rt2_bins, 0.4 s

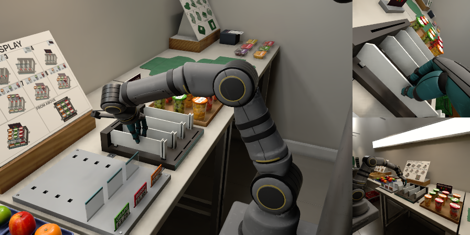R 485 -90 869, -5 -7 -100, 1 -100 7, 0, tips 13 35 105, 18 46 106, 4 46 105. Base. Camera 13 700 1401, 36 -82 -45, -91 -41 2

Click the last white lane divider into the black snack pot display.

0 128 128 123 128 128 128 255 128 128 128 128 127 128 128 128 128 128 128 128
